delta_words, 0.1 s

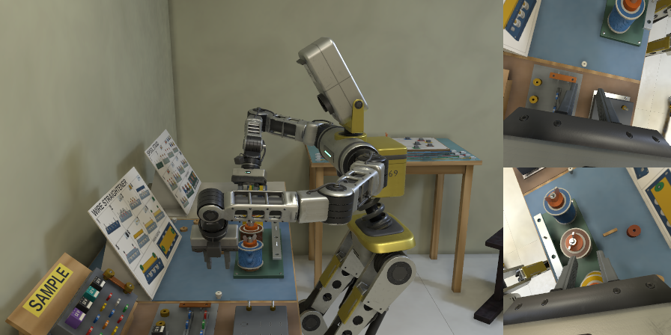R -30 586 1573, -12 86 -49, -97 0 25, 37. L -97 586 1158, 2 91 42, 100 0 -4, 35. Base. Camera 733, -1 28 96, 100 2 0

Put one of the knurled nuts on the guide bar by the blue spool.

R left 45 down 5 away 27 tipnear 2 cw 6 tipleft 1 open 3 L right 0 B500500500
